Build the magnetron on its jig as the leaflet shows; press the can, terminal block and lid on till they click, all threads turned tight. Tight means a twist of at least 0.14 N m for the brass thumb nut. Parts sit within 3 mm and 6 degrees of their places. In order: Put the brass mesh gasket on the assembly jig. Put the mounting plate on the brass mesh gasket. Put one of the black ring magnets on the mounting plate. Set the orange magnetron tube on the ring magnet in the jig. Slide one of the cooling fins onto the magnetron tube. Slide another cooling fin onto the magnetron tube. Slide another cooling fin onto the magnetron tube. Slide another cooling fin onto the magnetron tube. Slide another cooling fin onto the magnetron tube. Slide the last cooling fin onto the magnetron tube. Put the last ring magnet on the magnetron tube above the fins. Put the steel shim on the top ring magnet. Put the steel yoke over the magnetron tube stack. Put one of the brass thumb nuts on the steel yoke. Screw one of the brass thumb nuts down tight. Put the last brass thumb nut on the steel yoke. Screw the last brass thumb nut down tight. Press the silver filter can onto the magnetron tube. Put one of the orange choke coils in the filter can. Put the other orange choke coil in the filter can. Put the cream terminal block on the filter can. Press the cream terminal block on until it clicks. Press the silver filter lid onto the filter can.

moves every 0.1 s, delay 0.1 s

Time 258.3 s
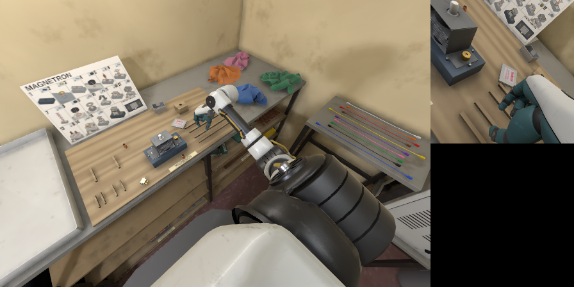C553 R491648394499600497408500540016t515525625i515569625m507543574r490540566l479539559e552613319 E459553

R520501507512483496500
R520501507512483497500
R520500507512483498500
R521501507512483498500
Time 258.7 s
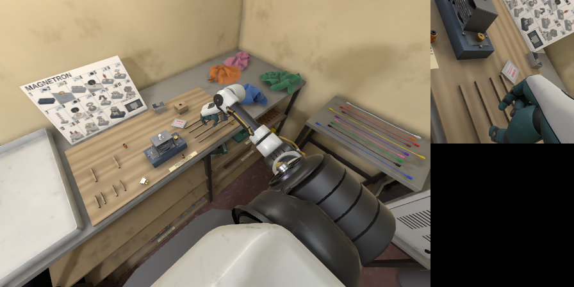C553 R499649398502599514401500517016t515525625i515569625m507543574r490540566l479539559e560609320 E459553

R521501507512484499500
R521501507512484499500
R521501507513483500500
R521501508513483501500
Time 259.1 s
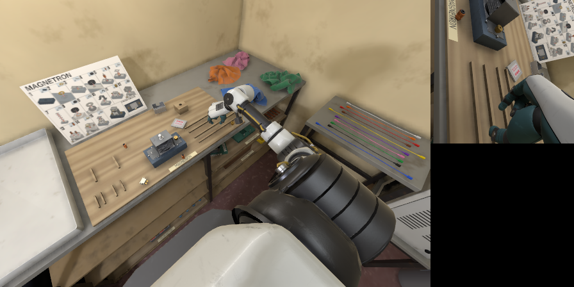C553 R507649401498595530400500494016t515525625i515569625m507543574r490540566l479539559e568604320 E459553

R522502508512483502500
R522501508512484502500
R522502508512484503500
R522501508512483504500
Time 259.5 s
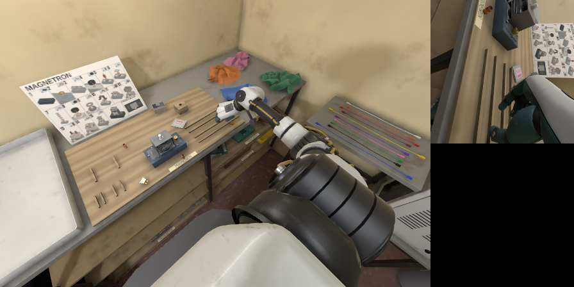C553 R515651406487589544404500472016t515525625i515569625m507543574r490540566l479539559e576597321 E459553

R522502508511483504500
R522502508511483504500
R520502507510484505500
R518501507509486505500
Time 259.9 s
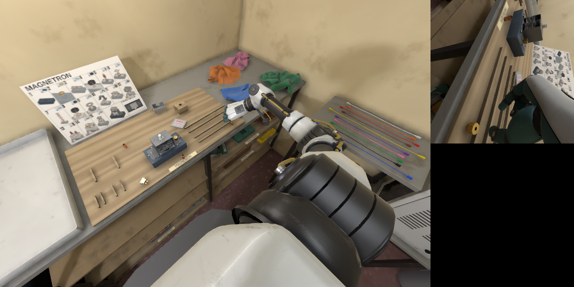C553 R524652409470580552413500451016t515525625i515569625m507543574r490540566l479539559e577593324 E459553

R514501506507489504500
R509505503505492503500
R504509501
R501508499501498500500
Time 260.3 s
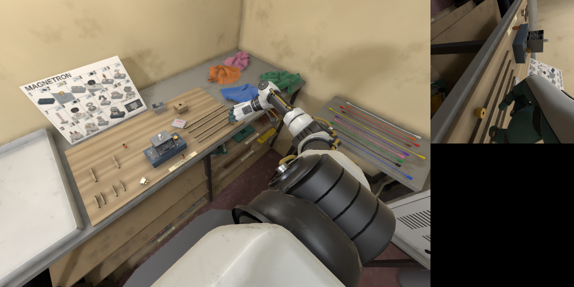C553 R528654411461575554419500441016t515525625i515569625m507543574r490540566l479539559e574593326 E459553

hold
hold
hold
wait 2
R499497498
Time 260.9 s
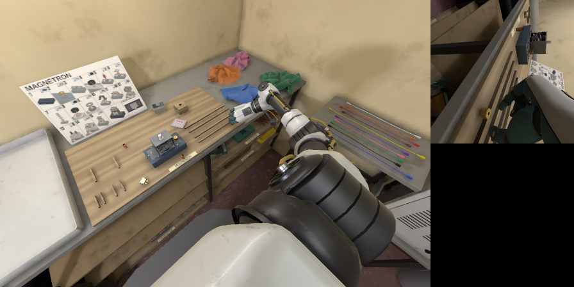C553 R528655411461575554420500441016t515525625i515569625m507543574r490540566l479539559e572594327 E459553

hold
hold
hold
R498506497
R497513496
